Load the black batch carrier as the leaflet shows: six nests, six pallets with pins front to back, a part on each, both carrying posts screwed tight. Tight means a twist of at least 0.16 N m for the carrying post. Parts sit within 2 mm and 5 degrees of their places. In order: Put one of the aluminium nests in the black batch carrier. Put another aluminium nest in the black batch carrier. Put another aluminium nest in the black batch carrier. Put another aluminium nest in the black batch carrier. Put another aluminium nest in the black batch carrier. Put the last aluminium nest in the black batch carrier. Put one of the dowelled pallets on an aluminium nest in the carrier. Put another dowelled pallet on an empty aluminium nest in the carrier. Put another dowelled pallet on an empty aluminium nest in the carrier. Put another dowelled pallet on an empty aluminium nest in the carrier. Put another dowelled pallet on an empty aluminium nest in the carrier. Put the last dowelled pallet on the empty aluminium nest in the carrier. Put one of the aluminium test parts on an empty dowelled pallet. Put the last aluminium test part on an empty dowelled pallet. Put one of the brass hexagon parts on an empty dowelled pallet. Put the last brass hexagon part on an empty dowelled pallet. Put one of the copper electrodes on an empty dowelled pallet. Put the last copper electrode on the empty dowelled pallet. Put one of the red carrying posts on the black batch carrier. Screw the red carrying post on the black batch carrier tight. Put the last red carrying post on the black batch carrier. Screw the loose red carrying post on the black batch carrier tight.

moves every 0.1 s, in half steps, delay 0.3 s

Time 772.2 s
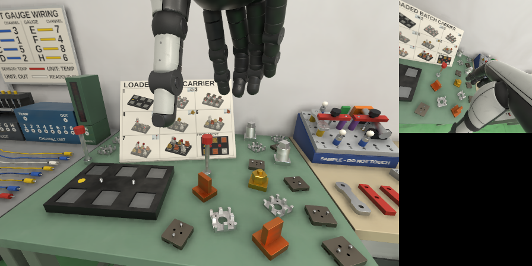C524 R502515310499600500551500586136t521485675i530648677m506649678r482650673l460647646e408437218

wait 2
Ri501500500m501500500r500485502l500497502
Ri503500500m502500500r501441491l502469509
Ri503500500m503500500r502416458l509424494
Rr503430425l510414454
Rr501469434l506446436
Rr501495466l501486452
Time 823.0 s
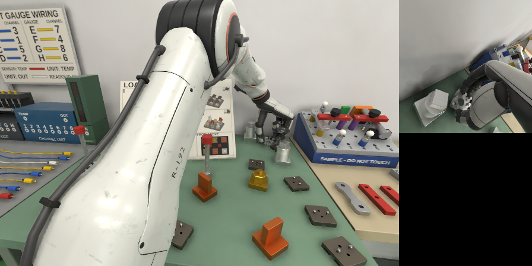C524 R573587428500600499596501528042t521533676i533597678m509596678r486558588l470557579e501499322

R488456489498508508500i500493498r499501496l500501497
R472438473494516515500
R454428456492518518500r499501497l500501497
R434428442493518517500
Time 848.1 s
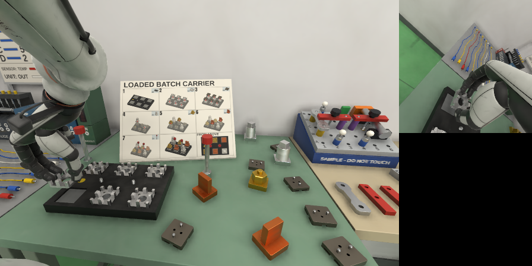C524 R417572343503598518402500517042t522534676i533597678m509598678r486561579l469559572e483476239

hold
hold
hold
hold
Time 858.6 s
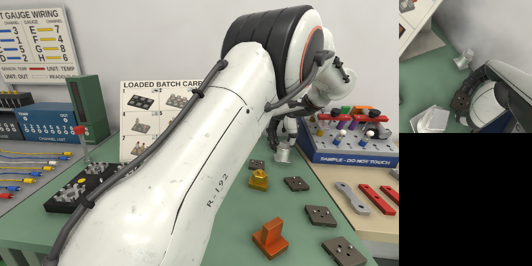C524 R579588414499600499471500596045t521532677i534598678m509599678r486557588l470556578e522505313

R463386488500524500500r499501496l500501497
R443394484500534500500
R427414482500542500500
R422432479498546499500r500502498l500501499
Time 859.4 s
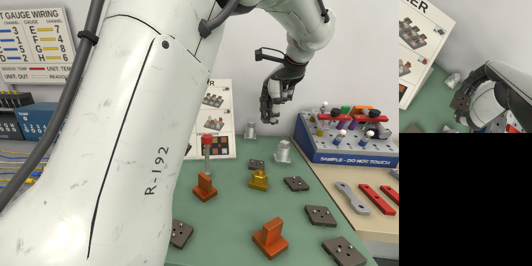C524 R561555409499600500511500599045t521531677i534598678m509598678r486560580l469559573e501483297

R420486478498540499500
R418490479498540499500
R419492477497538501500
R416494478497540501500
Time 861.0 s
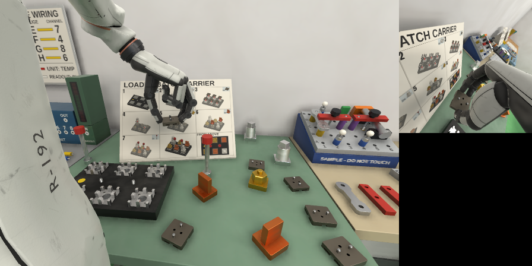C524 R475548386501600502598498518045t521531677i534598678m509598678r486560580l469559572e471473274

R378520468495518504500
R381530467495514504500
R389548470495510504500
R398564473498508503500
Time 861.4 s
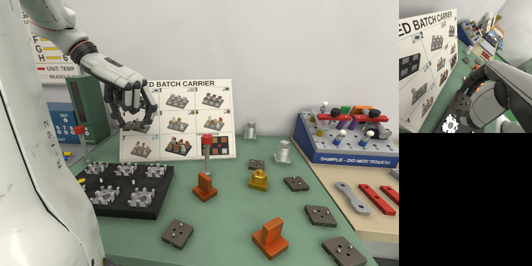C524 R448550380502600501600498499045t521531677i534598678m509598678r486560580l469559572e464474283

R425580479498506503500
R451588484
R477570492
R491544495
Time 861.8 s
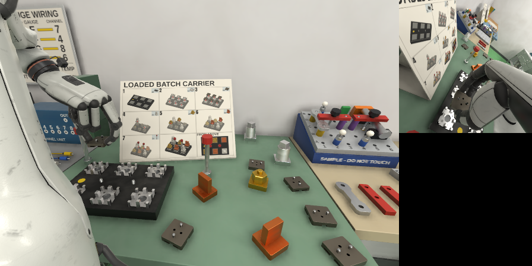C524 R425562374502600501600498491045t521531677i534598678m509598678r486560580l469559572e454478290

R499520497
hold
hold
hold
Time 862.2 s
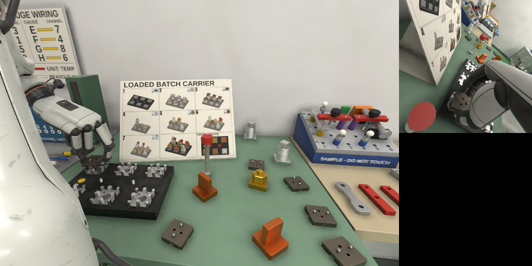C524 R420576372501600500600499490045t521531677i534598678m509598678r486560580l469559572e449481294

hold
R501498498
hold
R504500497
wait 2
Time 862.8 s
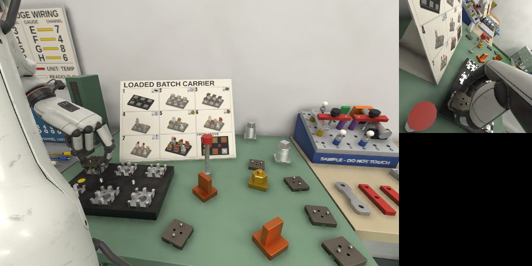C524 R420576372500600500600500490045t521531677i534598678m509598678r486560580l469559572e449481294

hold
R503498502
R505500503
hold
R503502499
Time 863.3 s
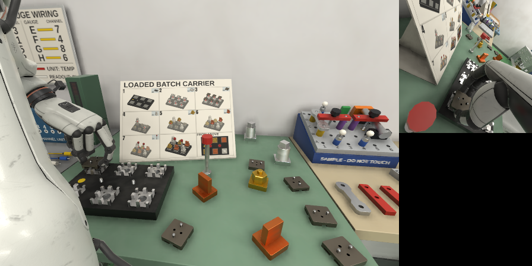C524 R420576372500600500600500490045t521531677i534598678m509598678r486560580l469559572e449481294

R501506498
R501508498
R501504498
hold
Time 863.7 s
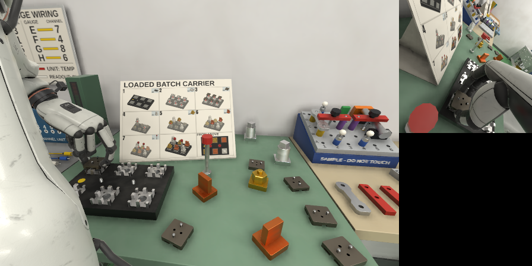C524 R420577373500600500600500490045t521531677i534598678m509598678r486560580l469559572e449481294

hold
Rt501515497i499492498m500493498
R501498498t500505499i500497499m500498499
R501496498t500499500i500501500m500501500
R503494499t500499500i500501500m500501500
Rt500498500i500502500m500502500
Rt500498500i500502500m500502500
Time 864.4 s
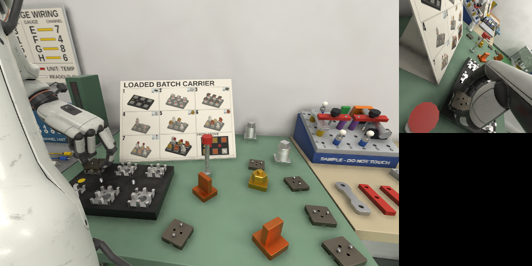C524 R420578372500600500600500490047t521531677i534599678m509599678r486560580l469559572e449481295

Rt500495500i500507500m500505500r500499502l500499502
Rt500495500i500507500m500506500r500496504
Rt500497500m500505500r500498508l501497507
Rr500499506l501499504
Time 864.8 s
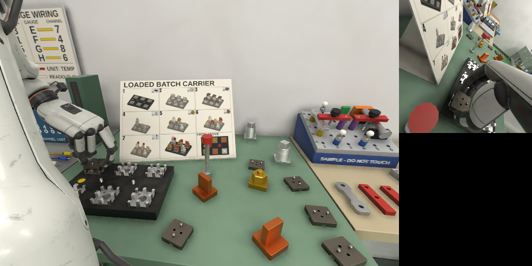C524 R421577373500600500600500490052t521529677i534602678m509602678r486560580l469559572e449481294

R501496498r500500504l501498508
R501484498r500500503
R502466501r500500503l501499505
R502442508r500500503
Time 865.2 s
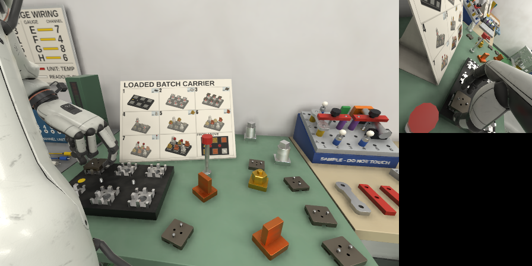C524 R421577373500600500600500490062t521525677i534608678m509607678r486558587l469557578e449481294

R505430516r500500503
R504450525r500500503l500500501
R505482528t500501500
R505500519
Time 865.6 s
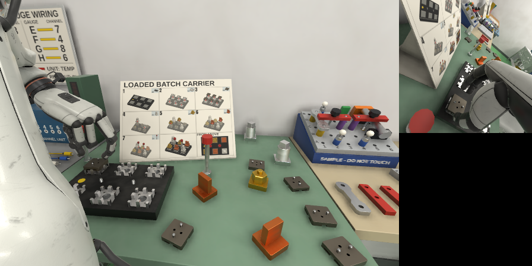C524 R421568374500600500600500490062t521525677i534608678m509607678r486557591l470555584e450480293

R503500506
hold
hold
B499500500
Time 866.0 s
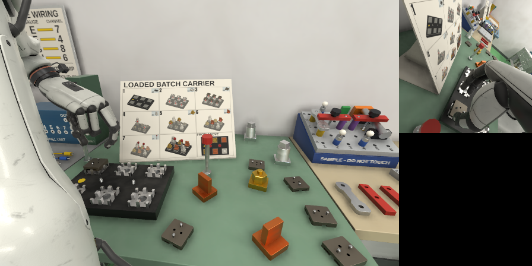C524 R421564379500600499600500490061t521525677i534608678m509607678r486557594l470555585e449481296

B491500500
B476500500
B461500500
B452500500
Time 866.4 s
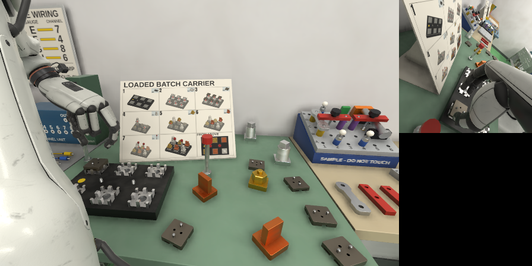C524 R421564379500600500600500490061t521525677i534608678m509607678r486557594l470555585e449481296

B452500500
B459500500
B474500500
B490500500
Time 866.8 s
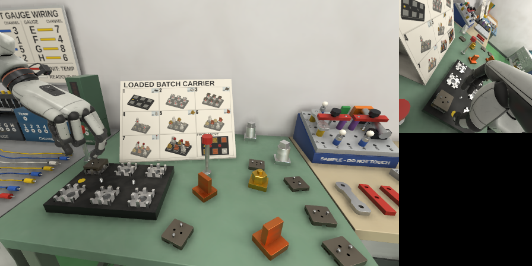C524 R419564361500600500600500490061t521525677i534608678m509607678r486557594l470555585e447481281

hold
hold
hold
hold
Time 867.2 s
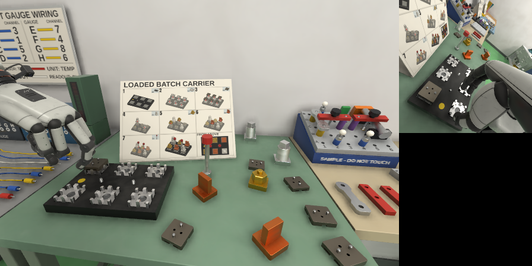C524 R417564352500600500600500490061t521525677i534608678m509607678r486557594l470555585e446481269

R504484497
R509468500
R531448506500502500500
R555436512
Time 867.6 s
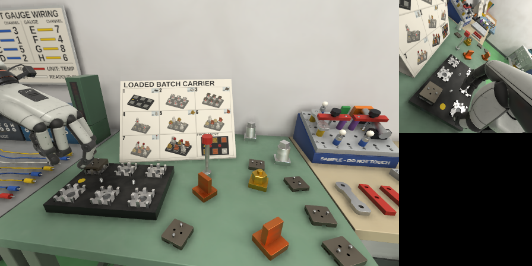C524 R418563352500600500600500490061t521525677i534608678m509607678r486557594l470555585e446481269

R583440519500504500500
R604454524500506500500
R614468525
R616478526501504498500
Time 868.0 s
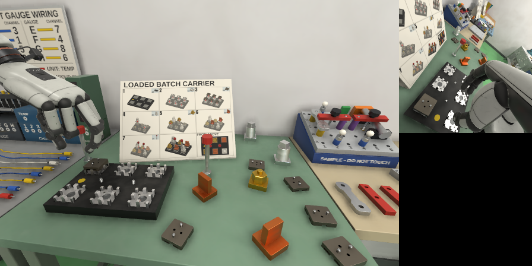C524 R429551355500600500599500489061t521525677i534608678m509607678r486557594l470555585e451479267

R618488527501506498500
R618492527501506498500
R622496527499506497500
R621498526502506497500
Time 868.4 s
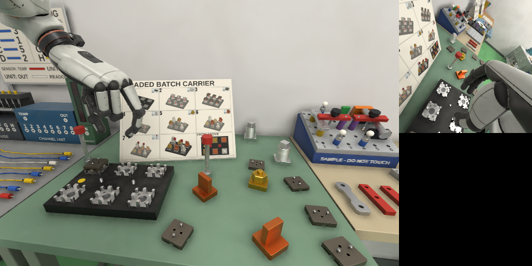C524 R450546360499600500599501486061t521525677i534608678m509607678r486557594l470555585e457477265

R620500528502506497500
R618498527501506498500
R621500529501506498500
R621500529502506497500
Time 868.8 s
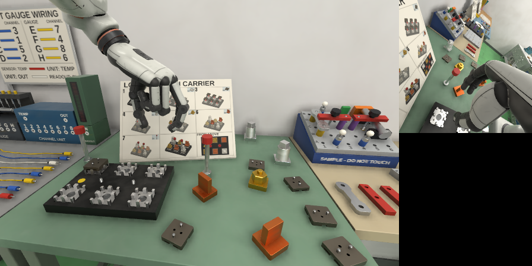C524 R476545366499600499598501481061t521525677i534608678m509607678r486557594l470555585e463477266

R618504527502504497500
R618508527502504497500
R616516526502506497500
R613526527502506497500
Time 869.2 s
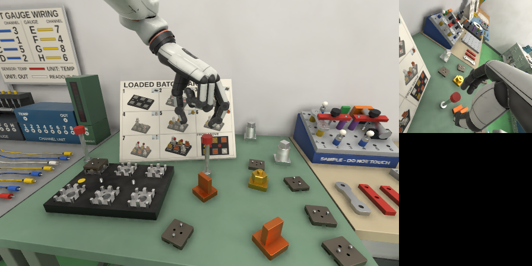C524 R503545373499600499597501477061t521525677i534608678m509607678r486557594l470555585e469479272

R612540526501504498500
R601554524503504499500
R587574521504504497500
R571590517502504497500
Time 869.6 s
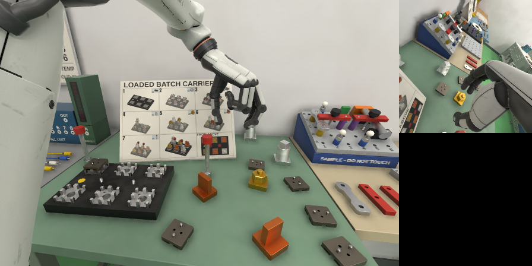C524 R528550379499600498596501473061t521525677i534608678m509607678r486557594l470555585e476484281

R549598511
R527590506
R511568501504500497500
R503542499
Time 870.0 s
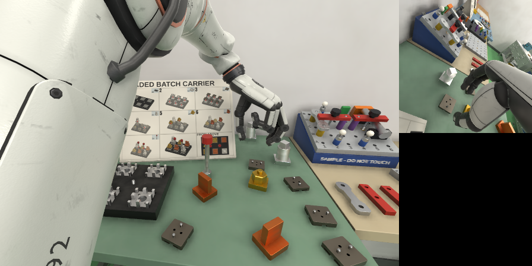C524 R546567384498600498596501471061t521525677i534608678m509607678r486557594l470555585e484491290

R500520500
hold
hold
hold
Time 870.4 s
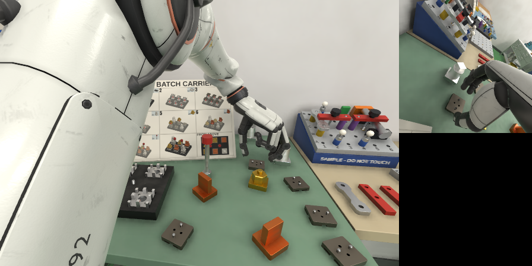C524 R549580384499600499596501471061t521525677i534608678m509607678r486557594l470555585e486493292

hold
R498514499
R498532499
R498540499500502500500
R498536499
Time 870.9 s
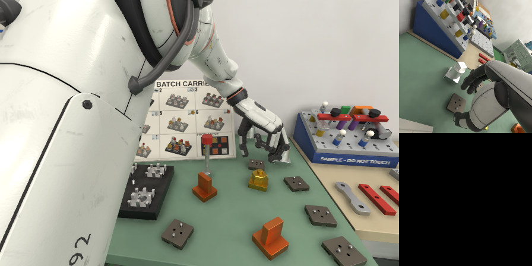C524 R549581384500600500596500471061t521525677i534608678m509607678r486557594l470555585e486493293

R499520497
R497506496
hold
Rt501500500i500499500
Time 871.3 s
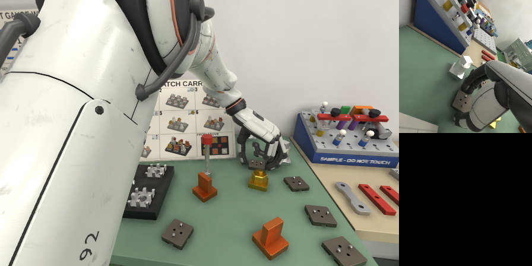C524 R548588385500600500595500470061t521525677i534608678m509607678r486557594l470555585e487495295

Rt501503500i500496500m500497500
Rt500505500i500494500m500495500
hold
Rt500505500i500494500m500495500
Rt500505500i500494500m500495500
Rt500505500i500494500m501500500
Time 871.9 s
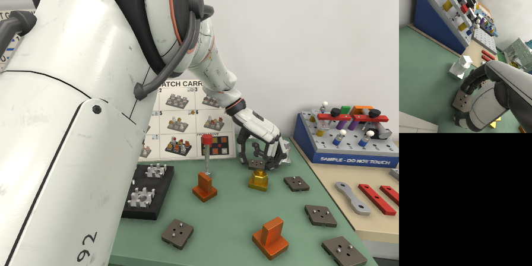C524 R548588385500600500595500470056t521527677i534605678m509604678r486557594l470555585e487495294

Rt500505500i499493500m500502500
Rt500501500i499493500m500502500
Rt501505499i499496499m500497499
Rt501513497i499494498m500493498r500500497l501501497
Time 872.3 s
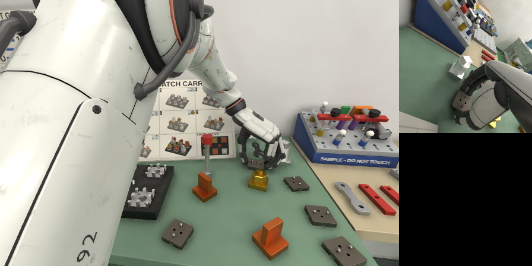C524 R548588385500600500595500470050t521530677i534601679m509601678r486557594l470555585e487495294

Rt502521495i499491497m500490497r500500496l501501496
Rt502521496i499489498r500500496
Rm499492498r500500496l501501496
Ri499489498r500500496
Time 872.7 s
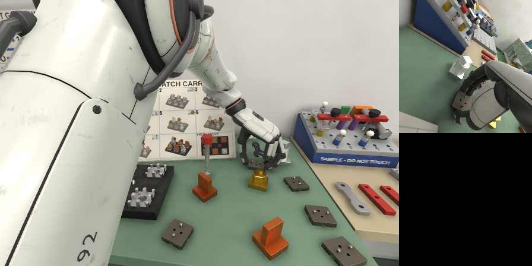C524 R548588385500600500595500470047t521531677i534600678m509600677r486557593l470556584e487495294

Rr500500496l501501497
R499504497r499501496l500501497
R499488497
R495466497500498500500t501519496r499501496l500501497
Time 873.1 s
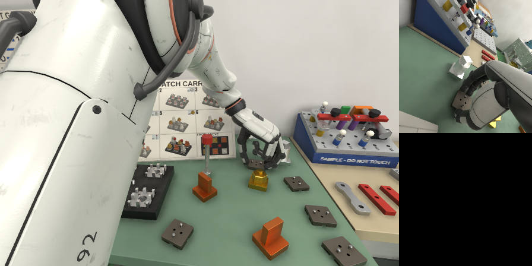C524 R548588385500600500595500470046t521533677i534600678m509599677r486557587l470557579e487495294

R479436504500490500500
R457418511500480500500r500501497l500501497
R431428516500468500500
R410446518500458500500m500491498r500502498
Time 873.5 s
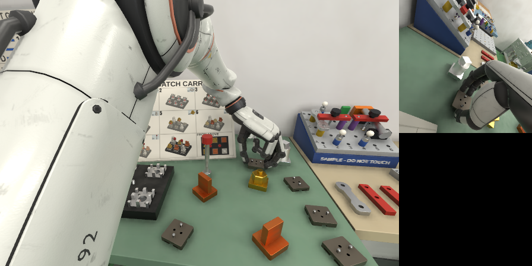C524 R547584385500600500596500471046t521533677i534599678m509600677r486558582l469559575e485493292

R401462518500454500500
R397472516500452500500
R394480509501450503500
R392486504501448503500
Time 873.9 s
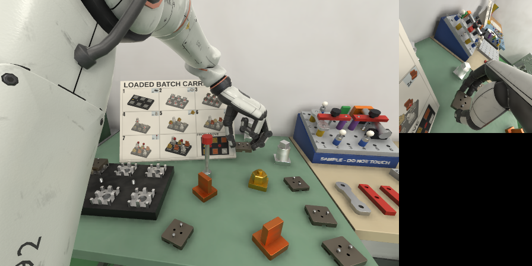C524 R534571388500600499600500493046t521533677i534599678m509600678r486559580l469559573e480487286

R394490498502448501500
R392494492502448501500
R395496487501450503500
R397496483501450503500
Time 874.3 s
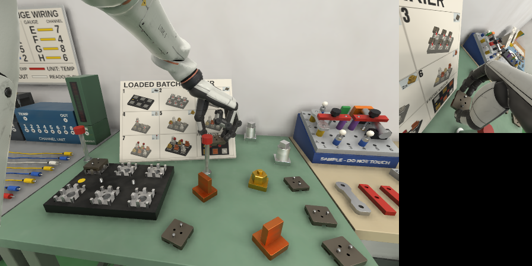C524 R508567391501600499593500536045t521533677i534599678m509599678r486560580l469559573e471479272

R396498476501448503500
R398500470500448504500
R399502464500448504500
R401502460500450504500
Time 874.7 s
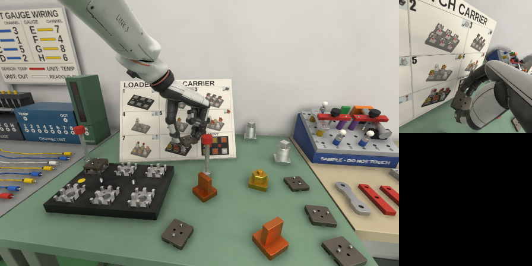C524 R484566388502600499573499569045t521533677i534599678m509599678r486560580l469559573e468475260

R402506454500450504500
R407510453501452503500
R413518451500454504500
R429526455500462504500
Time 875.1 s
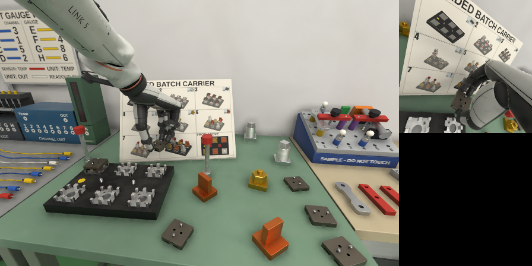C524 R464567381501600499545500589045t521533677i534599678m509599678r486560580l469559573e468473252

R457530471500476504500
R485528487
R499518497
hold
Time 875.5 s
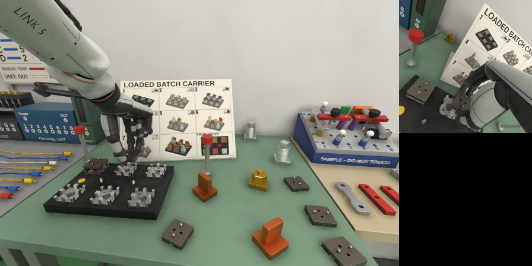C524 R446571372502600500512500599045t521533677i534599678m509599678r486560580l469559573e468472243

hold
hold
R501496498
R501496498500498500500
